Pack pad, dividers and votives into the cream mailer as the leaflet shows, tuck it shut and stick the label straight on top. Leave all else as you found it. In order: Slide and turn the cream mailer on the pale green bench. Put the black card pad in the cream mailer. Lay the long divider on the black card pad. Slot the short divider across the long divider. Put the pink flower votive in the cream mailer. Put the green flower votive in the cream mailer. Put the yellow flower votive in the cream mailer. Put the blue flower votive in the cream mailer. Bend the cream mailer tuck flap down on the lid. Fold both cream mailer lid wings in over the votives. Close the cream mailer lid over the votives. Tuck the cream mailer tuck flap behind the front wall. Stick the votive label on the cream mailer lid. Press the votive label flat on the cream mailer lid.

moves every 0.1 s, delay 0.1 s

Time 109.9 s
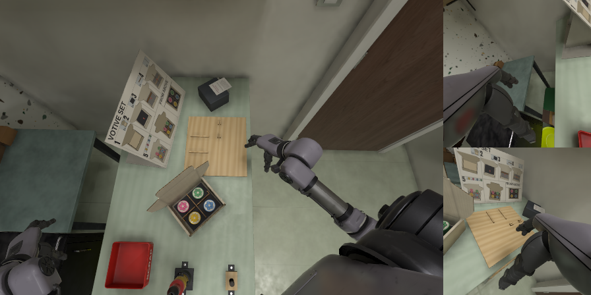C568 R534688316482597486448503586096t515488623i526606624m505606625r489540566l473538560e605641237 L374675244500600500561500421096t515512623i526395624m505394625r489460566l473463560e440644165

hold
hold
hold
R480492497494498508500t500502501i500497501m500496500 Lt500497501i500503501m500503500
R460483494488497516500t500506501i499494501m500493500 Lt500495501i500505501m500505500
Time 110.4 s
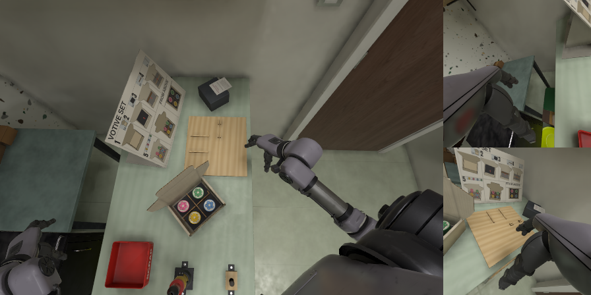C568 R534688316482597486448503586096t515488623i526606624m505606625r489540566l473538560e605641237 L374675244500600500561500421096t515512623i526395624m505394625r489460566l473463560e440644165

R450478493485496520500t500509501i499491501m500490500 Lm500505500
R451479492485496521500t500511501i499490500m500490500 Lt500496501i500505500m500505500
R450478491485495522500t500510500i499490499m500489500 Lt500494500i500505500m500505500
R449478492486495522500t500507500i499490500m500489500 Li500504500m500505500
